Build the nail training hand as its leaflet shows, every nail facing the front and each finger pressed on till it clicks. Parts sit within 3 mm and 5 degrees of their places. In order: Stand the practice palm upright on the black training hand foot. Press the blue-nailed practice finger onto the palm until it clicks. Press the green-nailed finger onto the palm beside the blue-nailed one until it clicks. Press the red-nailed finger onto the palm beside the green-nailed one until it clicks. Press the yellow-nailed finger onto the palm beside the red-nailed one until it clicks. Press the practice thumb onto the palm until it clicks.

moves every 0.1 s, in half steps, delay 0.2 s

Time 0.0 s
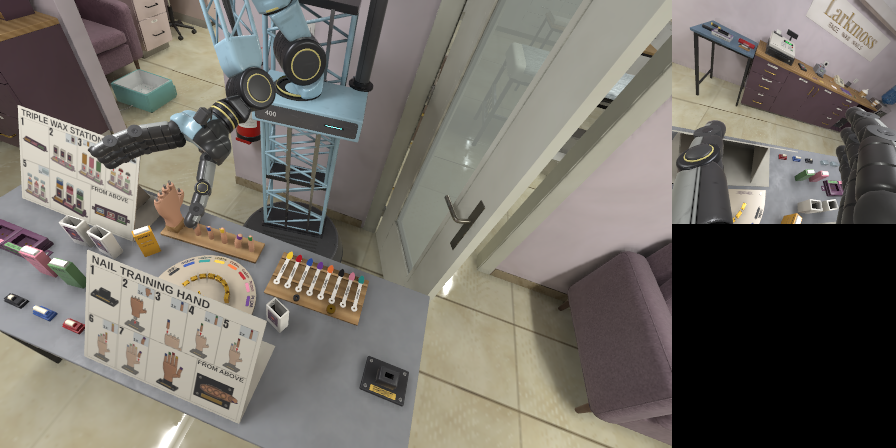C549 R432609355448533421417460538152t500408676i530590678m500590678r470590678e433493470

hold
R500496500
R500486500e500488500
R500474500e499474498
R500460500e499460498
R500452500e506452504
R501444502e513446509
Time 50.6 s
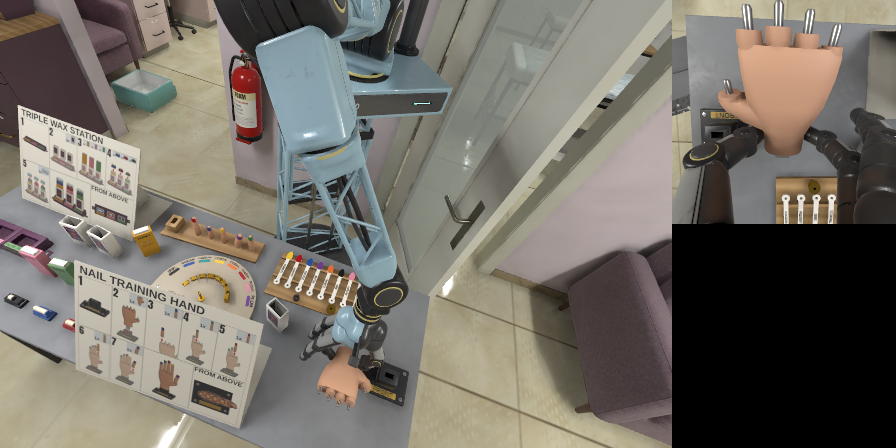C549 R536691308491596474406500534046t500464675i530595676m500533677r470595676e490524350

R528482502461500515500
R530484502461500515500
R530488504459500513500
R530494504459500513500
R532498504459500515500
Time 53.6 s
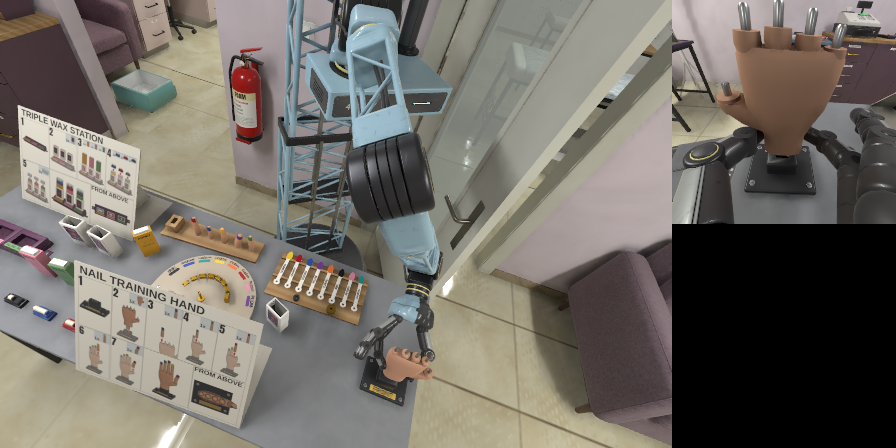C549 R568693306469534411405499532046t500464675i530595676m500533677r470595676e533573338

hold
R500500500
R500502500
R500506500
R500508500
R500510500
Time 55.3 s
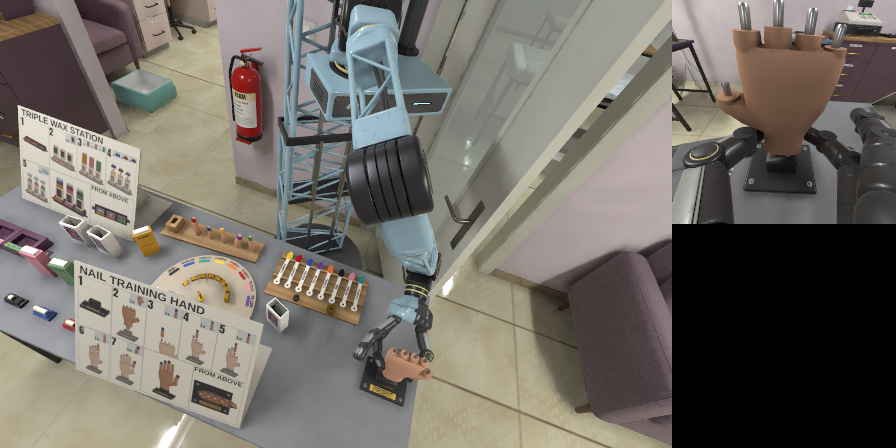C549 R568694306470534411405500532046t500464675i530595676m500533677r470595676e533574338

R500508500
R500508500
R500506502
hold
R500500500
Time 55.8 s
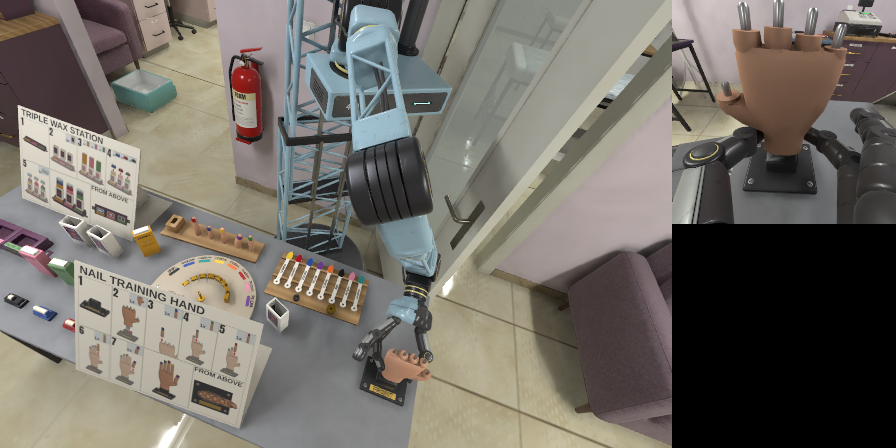C549 R568696306470534411405500532046t500464675i530595676m500533677r470595676e533575338

hold
hold
R500510502
R500520502
R500526502
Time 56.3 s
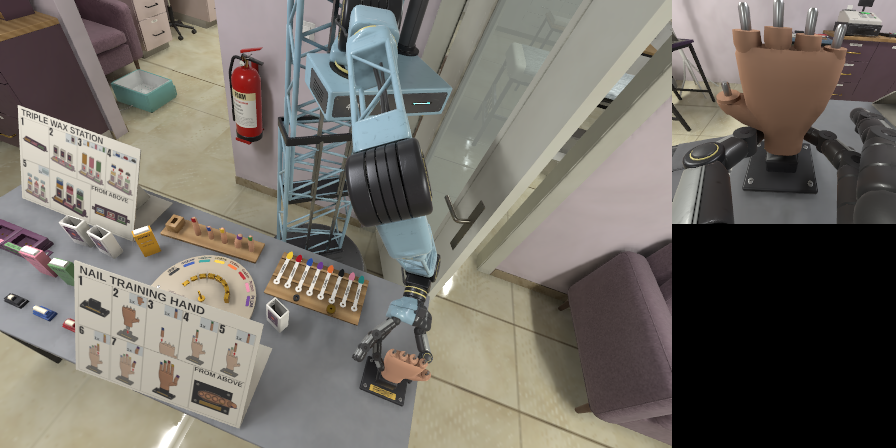C549 R568696306470534411405500532046t500464675i530595676m500533677r470595676e533576338

R500522500
R500518500
R500514500
hold
R500504500
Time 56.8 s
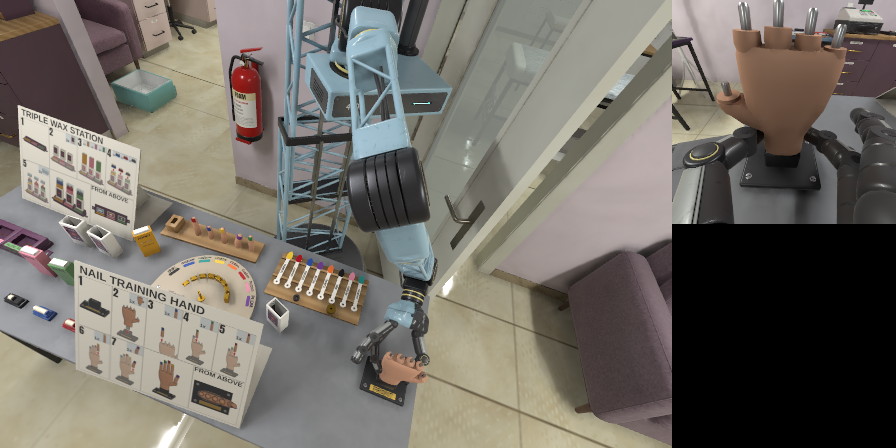C549 R568701306469534411405500532046t500464675i530595676m500533677r470595676e534580339

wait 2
R500500500
Rt500517496m500473492r500499500
R500500500t500506499m500491498r500499500
Rt500499500m500500501r500501500
Rm500501500r500501500
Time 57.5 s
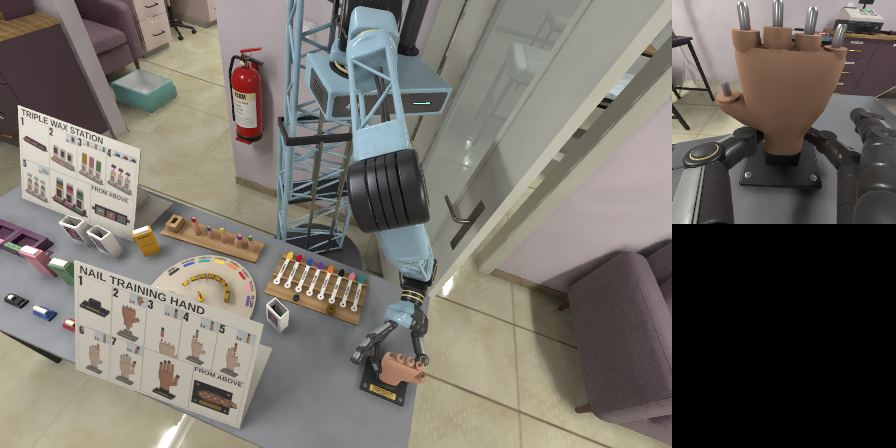C549 R568702306469534411405500532046t500464675i530595676m500534678r470595676e534581339

Rt500499500
Rm500500499
Rt500497500m500502500
Rt500493500i500510495m500507500r500509495
Rt500492500i500519489m500507500r500517491
Rt500495500i500520488m500505500r500520488
Rt500498500i500518488r500517488
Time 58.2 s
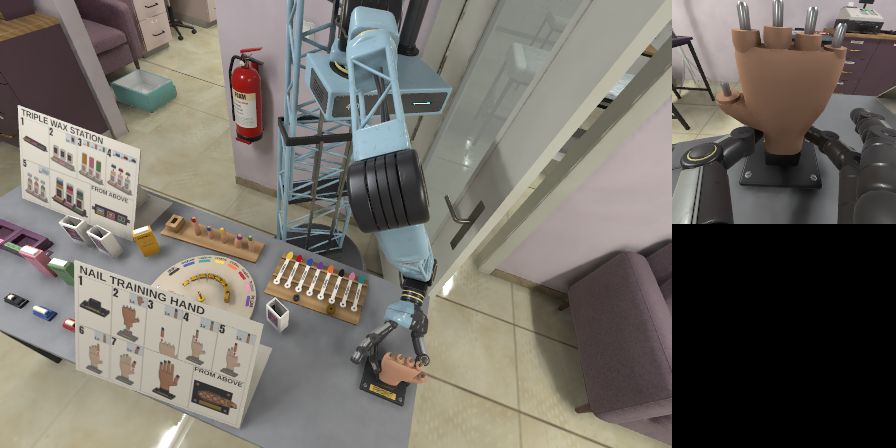C549 R568702306470534411405500532055t500460676i530597675m500538678r470597675e534581339

Ri500512491r500512490
Ri500508494r500508493
Ri500504496r500505496
Ri500502498r500503498
hold
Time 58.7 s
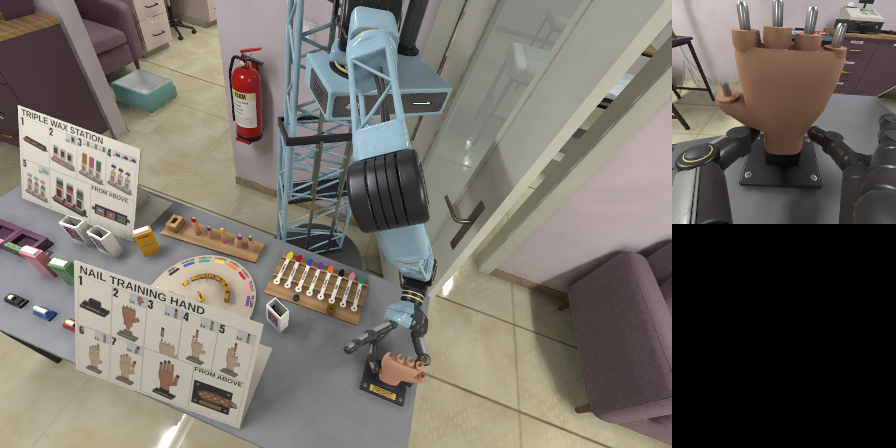C549 R568702306470534411405500532064t500455676i530621660m500543678r470621660e534581339

hold
R505496516502502500500i500503497
R510490533504502500500i500503497
R513482549508502499500i500503497
R508470555510502497500i500503497
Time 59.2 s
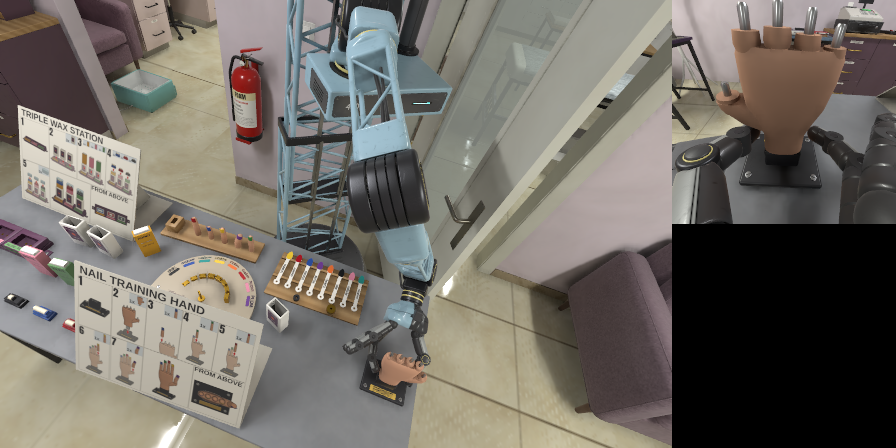C549 R568702307469534411405499533064t500455676i530620661m500543678r470625657e534581339

R492448556515506493500i500506494
R472426552517512491500
R456412551519516491500i500507494e420420494
R446410554521518491500
R432422557521518491500i500504497
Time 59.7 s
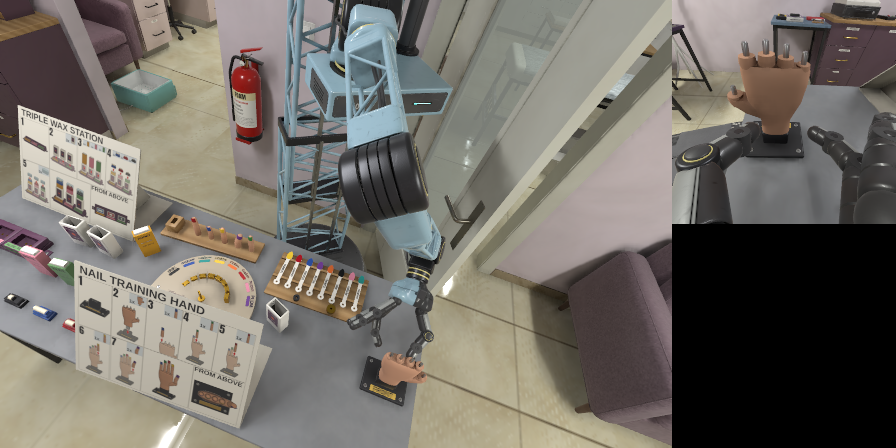C549 R568692320467545417407500536064t500455676i530618662m500543678r470625657e528572338

R420440560519518493500t500502500i500503497m500498500
R408464560515526493500t500505500m500495500
R400482559510534495500t500508500m500492500e437468514
R396500557506536494500t500511500m500490500e449478512
R396508555504534496500t500512500m500489500e439494516
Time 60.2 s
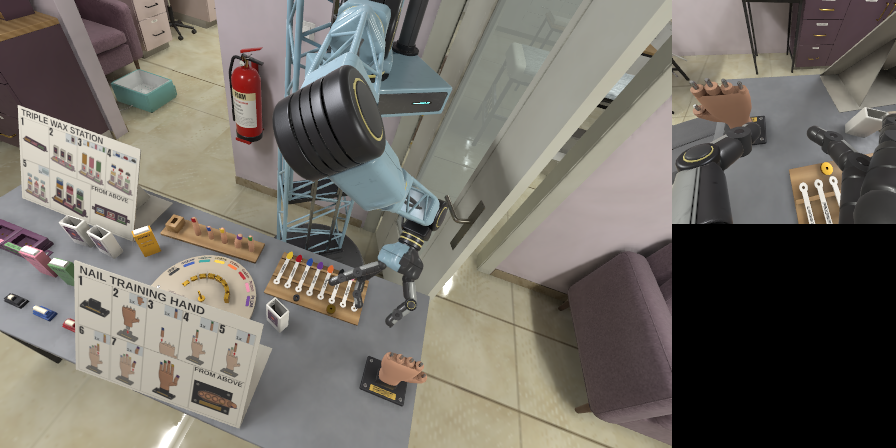C549 R550675336459560431414500551061t500457676i530624657m500541678r470625657e505555340

R392514553504532496500t500501500m500499500e420508522
R392518552504530496500t500508498i500497503m500488497r500498501e412514528
R394516553504528498500t500501500i500500501m500499500r500500499e410512532
R396514555504528498500t500504501m500496501r500501499
R396510555504528496500t500503501m500499502
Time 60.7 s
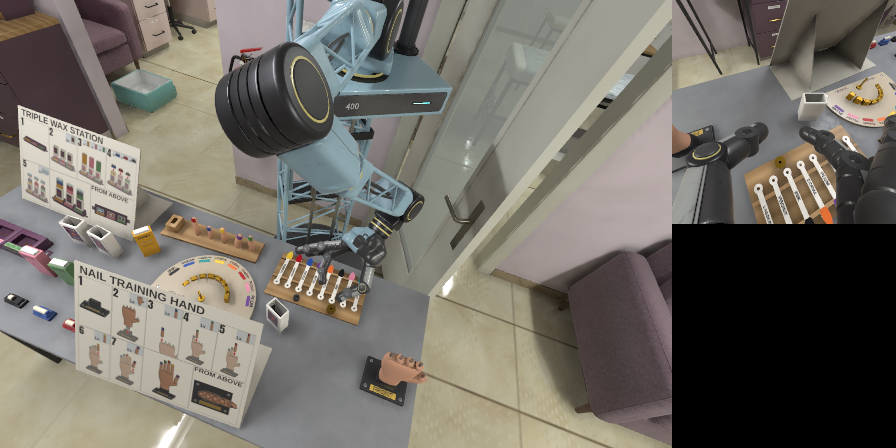C549 R523677350445565447431501573040t500467676i530625657m500530677r470624658e488554345

R396510557504528496500t500507498i500499500m500489497r500499501
R398506557504528496500t500519494i500497503m500472489r500493506
R398502557504528496500t500503499i500502498m500497499r500500501
R398500559506530496500t500496502m500510504r500502498e403472567
R397498561506530496500m500516506
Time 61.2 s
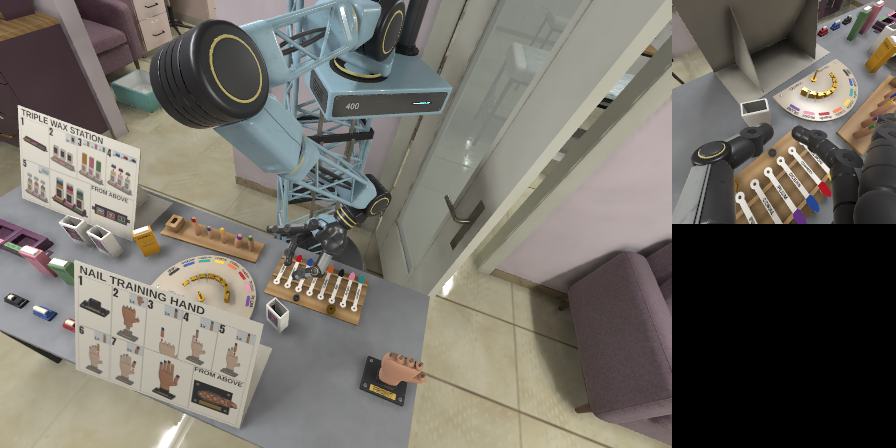C549 R497680365437568463450501587015t500477674i530620661m500515674r470623659e465553356

R397496561504528496500
R397494561504528496500
R399496561504530494500e422452589
R399500561504530494500e425454593
R399506561506532494500e433458593
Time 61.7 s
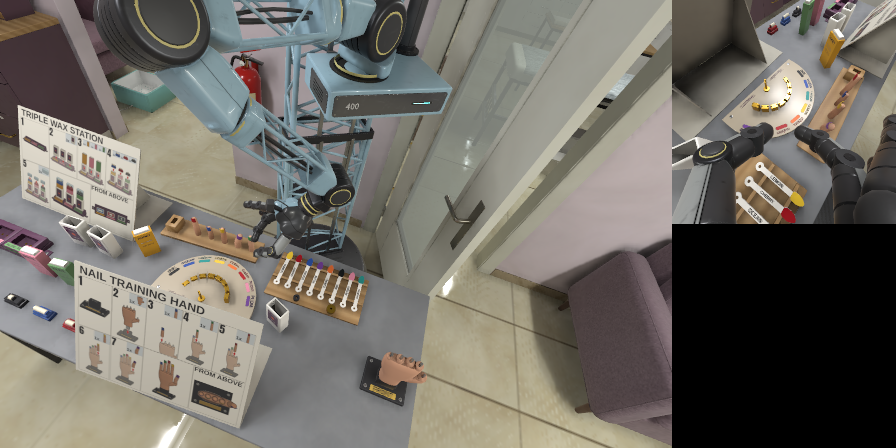C549 R471680381432572482473499596028t500473676i530624657m500524678r470624657e443544374

R401512561506532494500e441464590
R403522561504526496500e448476583
R407534562502516498500e453496575
R420546556e460518561
R436552548
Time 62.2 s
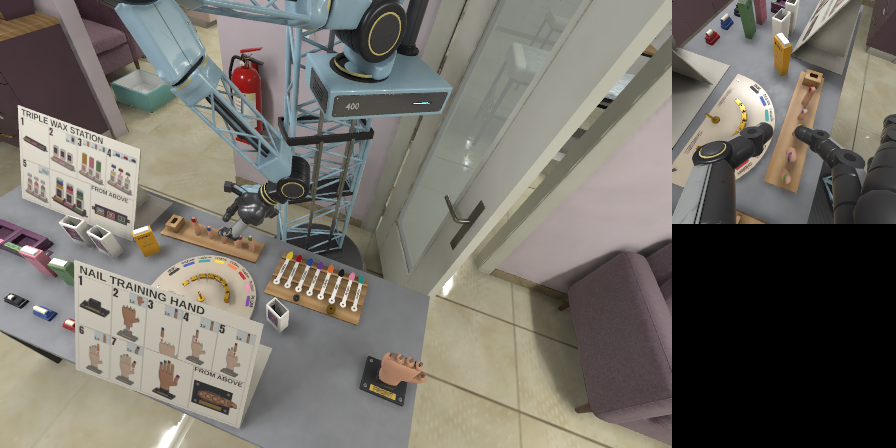C549 R446682397434575503499496600028t500473676i530625657m500525678r470625657e426535397

R458546533
R474536520
R489518509
hold
hold
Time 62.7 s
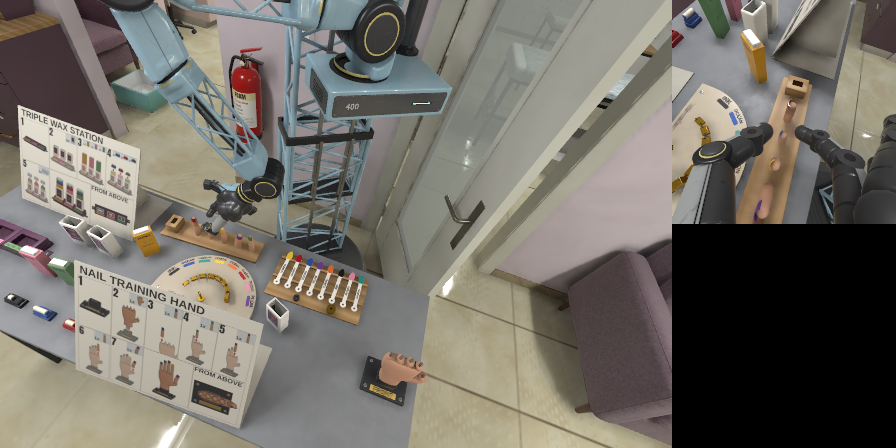C549 R431694407434575505502495600028t500473676i530625657m500525678r470625657e419541407

hold
hold
R500512498500502500500
R500526496
R502538496
R502538498
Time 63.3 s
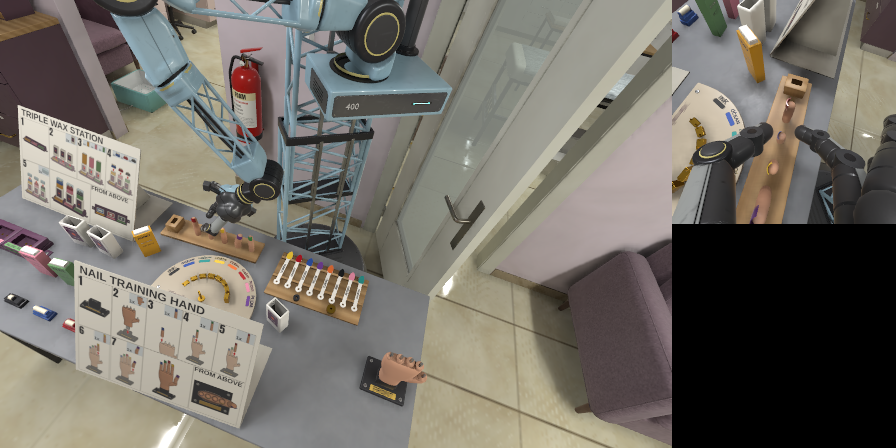C549 R430696408434575505503495600028t500473676i530625657m500525678r470625657e419543407

R502536500
R500528500
R500516500
R500506500
hold
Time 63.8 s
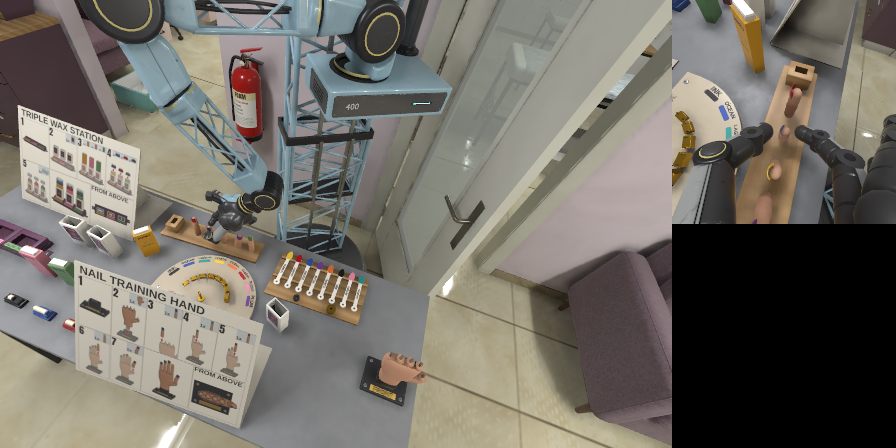C549 R431705407434575506503495600028t500473676i530625657m500525678r470625657e419552405

Rt500504500m500496500
Rt500505500m500495500
Rt500505500m500495500
Rt500505500m500495500
Rt500505500m500495500
Rt500505500m500495500
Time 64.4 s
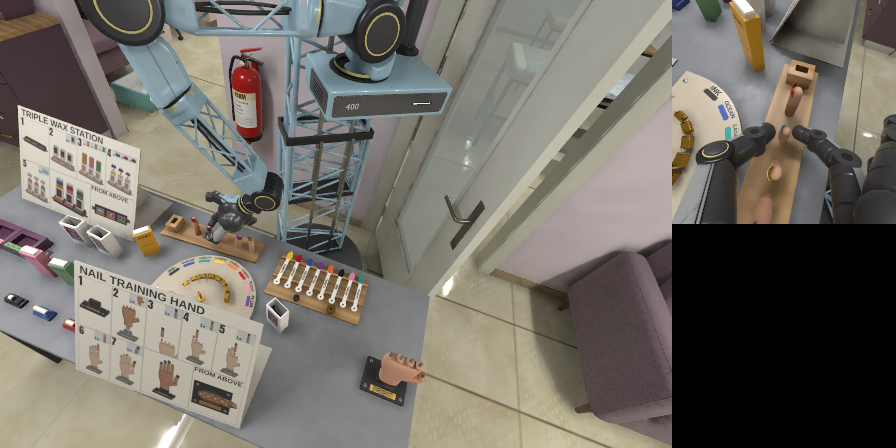C549 R431705407434575505503495600020t500477676i530625657m500521678r470625657e419553405

Rt500505500m500495500
Rt500503499m500494498r500500501
Rt500510495i500495505m500482492r500496503
Rt500518492i500493506m500471485r500493506
R500490500t500520490i500493506m500468483r500493506e498492506
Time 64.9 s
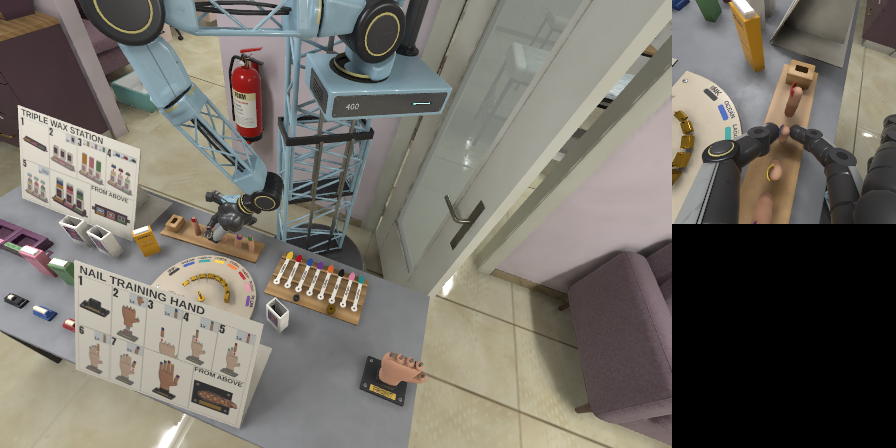C549 R431705407434575505503495600011t500482676i530625657m500517679r470625656e419553405

R500476500t500520490i500492506r500492506e495474510
R500466500t500520491i500492506r500492506
R500464500i500492506m500468483r500492506
R502472500i500492505r500492505
R500484500i500492505r500492505
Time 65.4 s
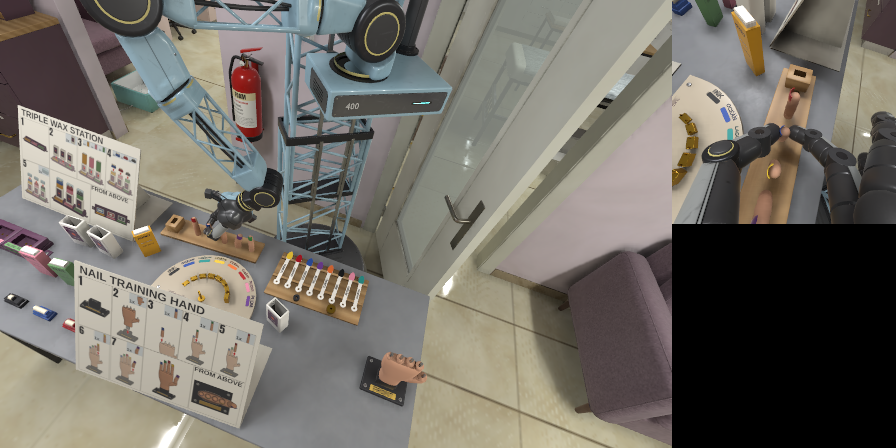C549 R430701408434575506503495600008t500484675i530614666m500515678r470614665e418549407

R500496500r500492505
Ri500494503r500492505
Rr500492504
R502498498i500495502r500495502
R505488492i500495502r500497501
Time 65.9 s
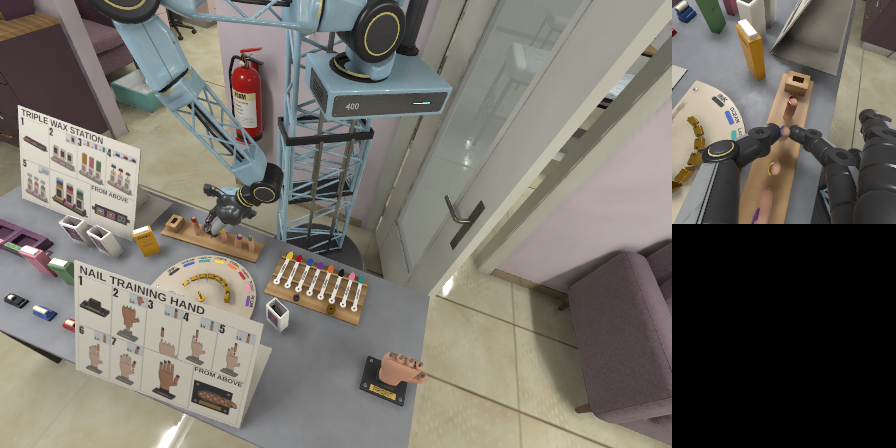C549 R431697407434575505503495600008t500484675i530603672m500515678r470602673e419545407

R509472483i500495502r500497501
R518452467500502500500
R527438454
R542430441502502500500e530436470
R553430434502502498500e539440465
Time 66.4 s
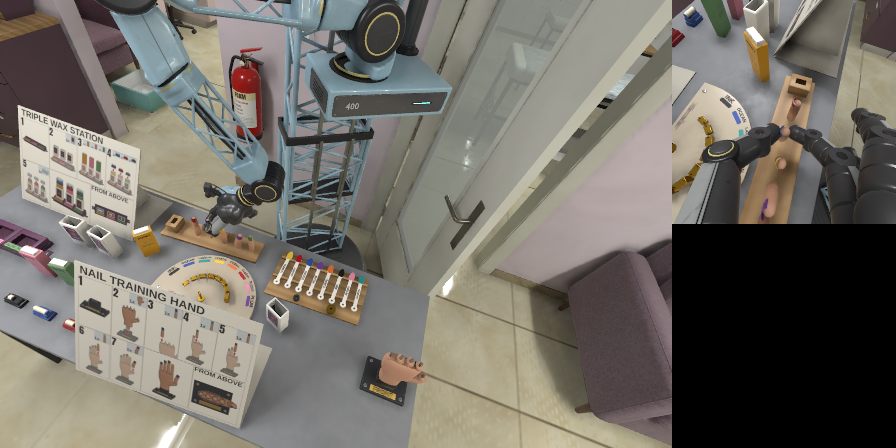C549 R433692404434575506503495600008t500484675i530596676m500515678r470595676e421540405

R563436432e543450457
R569442431500502500500
R577450431
R581458430502502500500
R585466432502502500500e552490440
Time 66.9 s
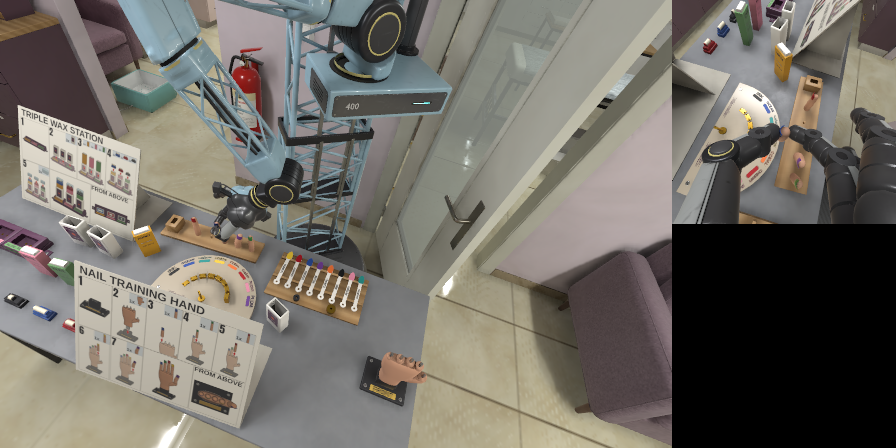C549 R446675388435576507505495600008t500484675i530595676m500515678r470595676e430526395

R587470432e552498442
R589474434500502500500e552504442
R591476432500502500500e558504440
R593478434500502500500e558508442
R593480434500502500500e560508444
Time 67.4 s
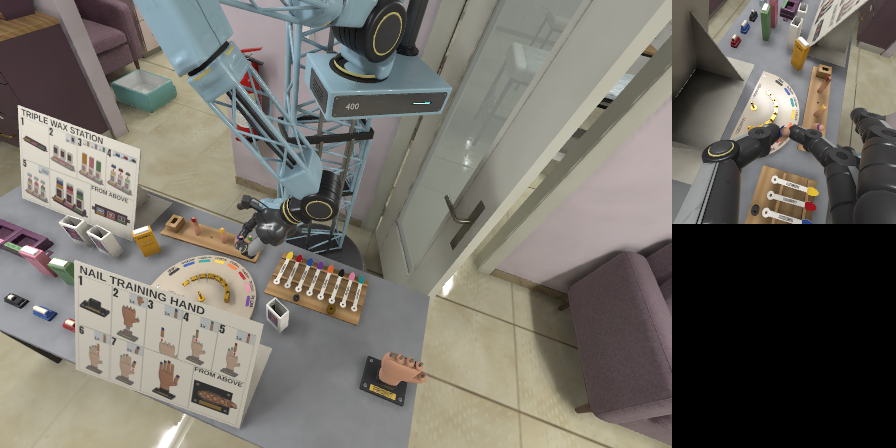C549 R468666371435576509506494600008t500484675i530595676m500515678r470595676e444522380

R591480434500502500500e562510446
R593482434500502500500e562510448
R593482436e564512450
R593482436500502500500e566512453
R593482434e567514455
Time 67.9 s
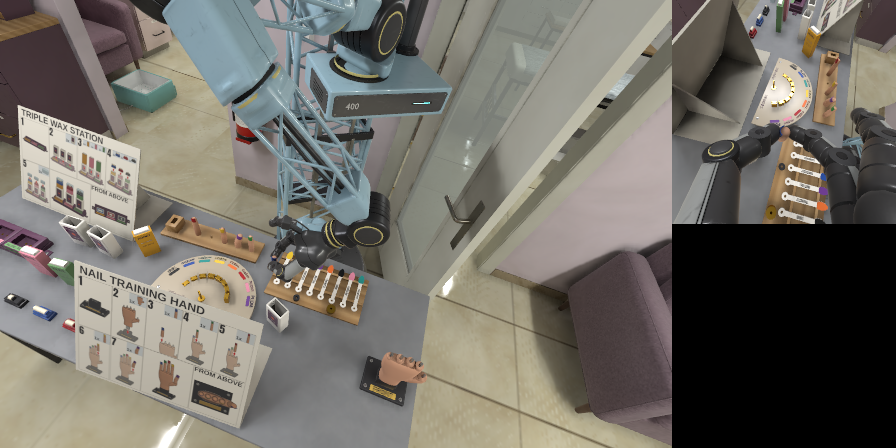C549 R491661354435576510508494599008t500484675i530595676m500515678r470595676e459524366

R593484434500502500500e567514457
R595486437e569516459
R595486437500502498500e573518461
R595486437e575518463
R595486435e575520465
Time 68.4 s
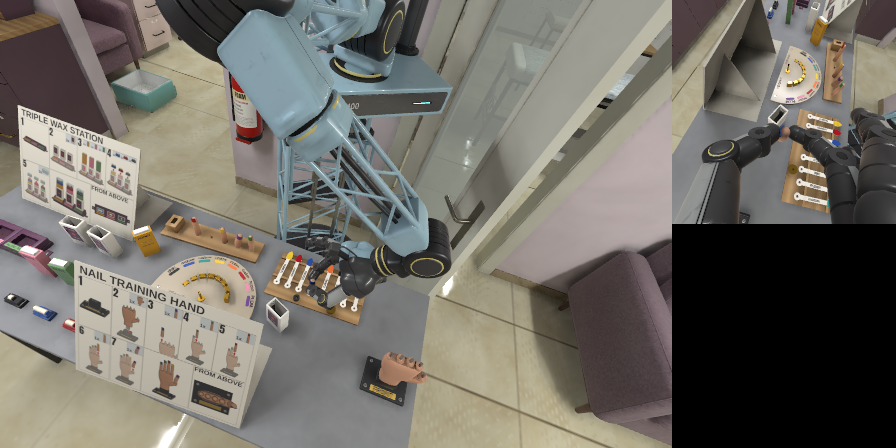C549 R515657337436576512510493599008t500484675i530595676m500515678r470595676e476528354

R595490437500502500500e575524467
R595494437e576528469
R597496437e584530470
R597502439500500500500e582532474
R586510444
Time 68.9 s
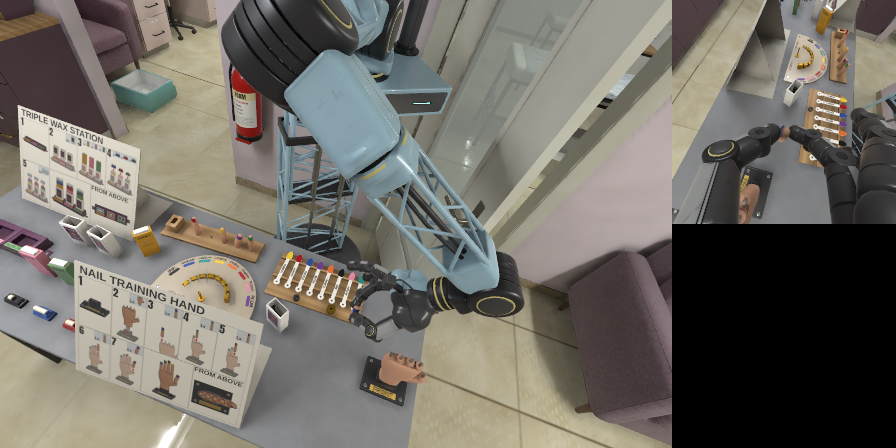C549 R539654321436576514512492599008t500484675i530595676m500515678r470595676e496534345

R574518453
R552522468
R533520480
R515514491
hold
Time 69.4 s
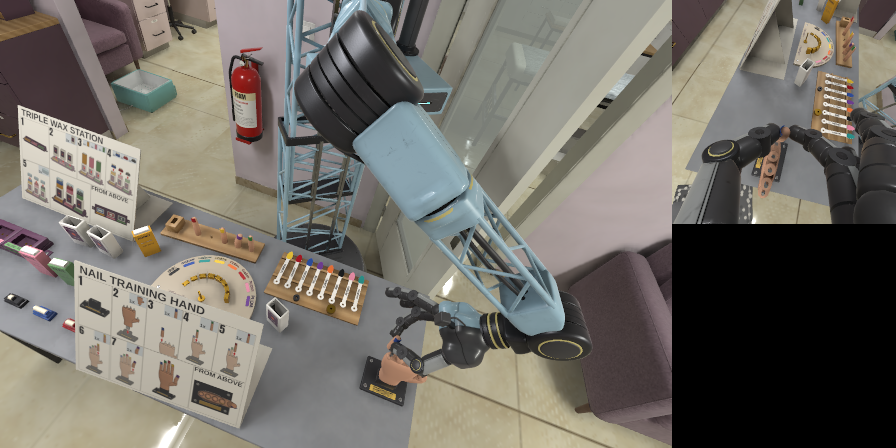C549 R559656308436575515513491599008t500484675i530595676m500515678r470595676e515543339

hold
hold
R496502500498502498500
R494504500
R494506500
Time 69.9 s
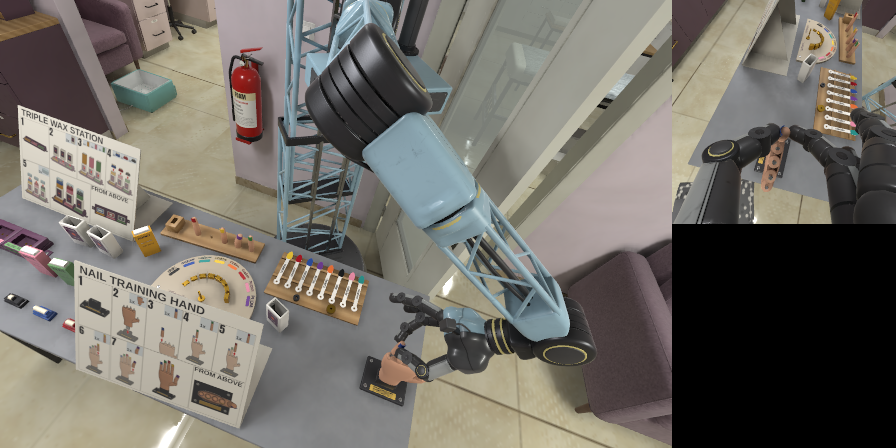C549 R561658307436576514512492599008t500484675i530595676m500515678r470595676e517544339

R498506500
R500508500
R500508500
R500510500
R500510500
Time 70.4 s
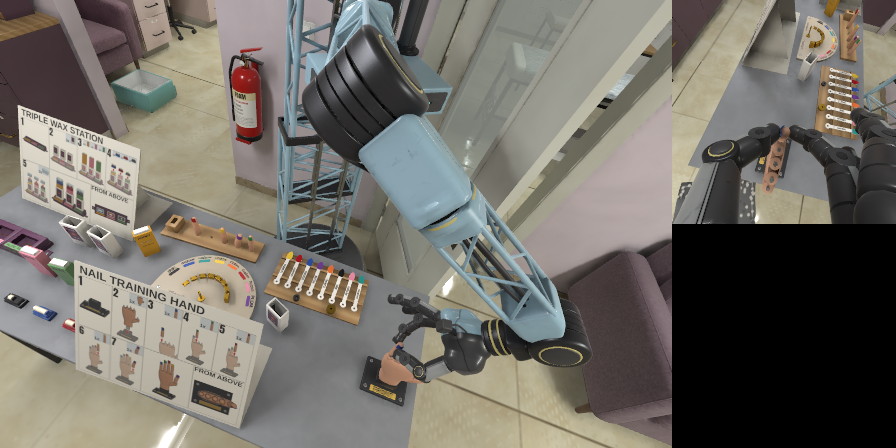C549 R561660306437576514513493599008t500484675i530595676m500515678r470595676e516545339

R500508500
hold
hold
hold
R500508502
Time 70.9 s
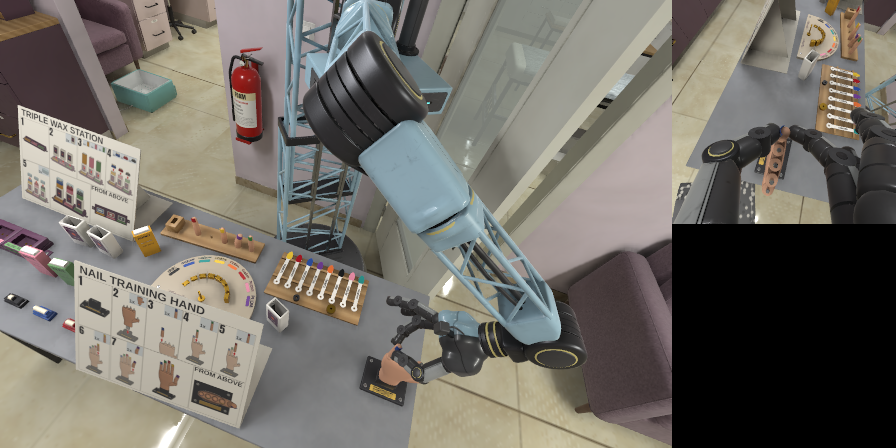C549 R560662306437576514513493599008t500484675i530595676m500515678r470595676e517546339

R500514502
R500520502
R498516500
R496516500t500518492m500467482
R496518500
Rt500519491m500468483
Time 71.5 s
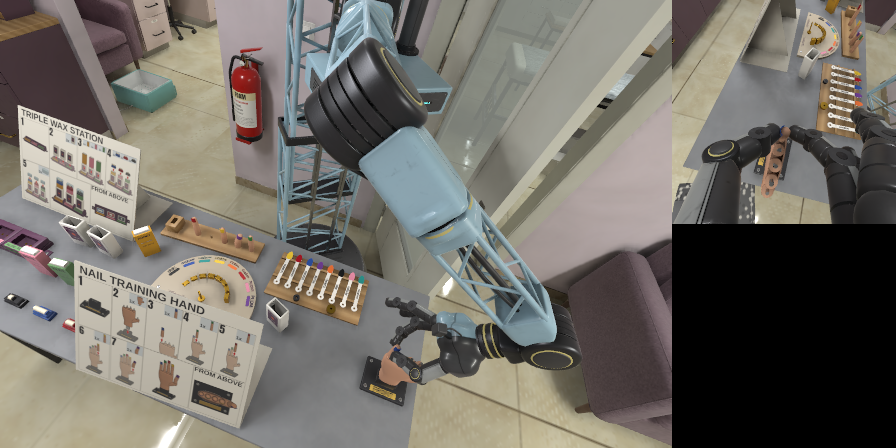C549 R560664307437576514513493599008t500484675i530595676m500515678r470595676e517547338

R498516500
hold
hold
R500506500e494510500
R502496500
R502492500
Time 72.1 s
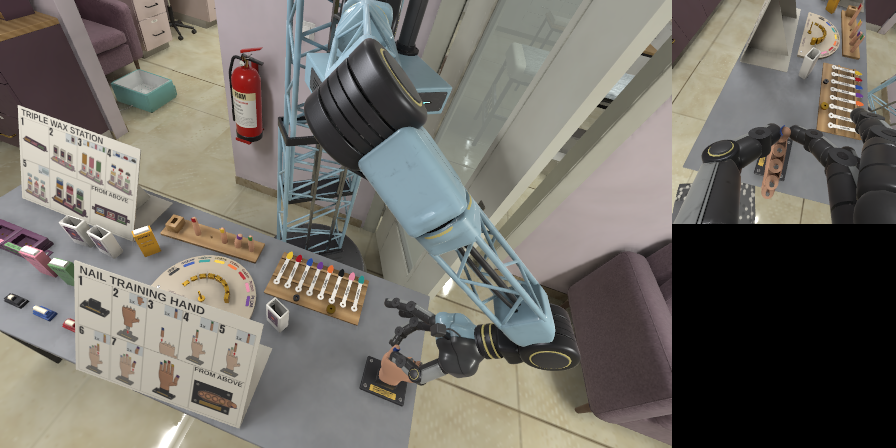C549 R560664306437576514513493599008t500485674i530595676m500515677r470595676e517548338

R500488500
hold
R500494500
hold
hold
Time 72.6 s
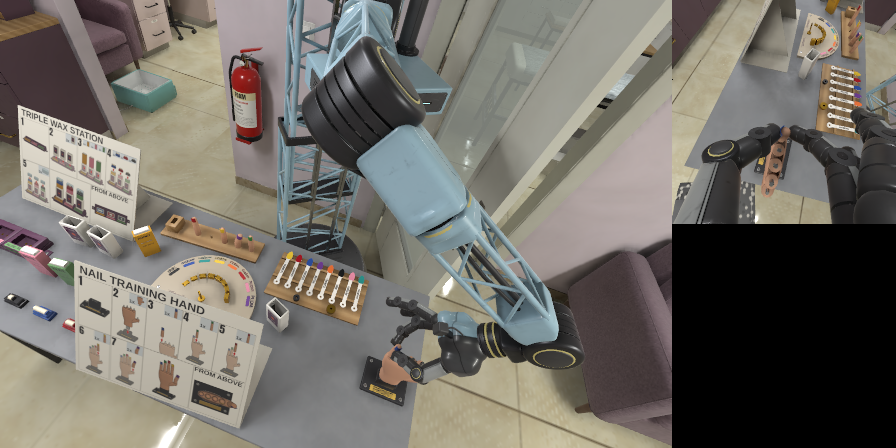C549 R561663306437576514513493599008t500484674i530595676m500515677r470595676e516547339

R500504500
R500508500t500515494m500475489
R500508500t500505498m500491497
Rt500499500m500499500
Rm500500499
